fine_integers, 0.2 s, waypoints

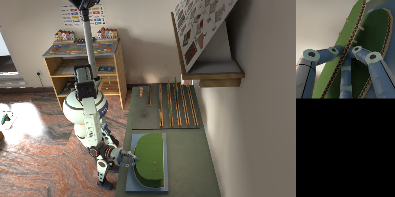R 516 -432 913, 100 -6 -3, -3 1 -100, 1, tips 0 -13 146, 5 4 146, -5 4 145. Base. Camera 879 -1192 1909, -27 77 -57, 95 30 -6
51613,-43170,91268,-11890,12828,-12341,97,0,-1286,14592,486,375,14556,-510,396,14541,0,0,0

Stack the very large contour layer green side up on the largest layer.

51698,-43183,90845,-11885,12833,-12341,2971,0,1276,12972,-2478,-1386,11779,2431,-1375,11767,-6,0,0
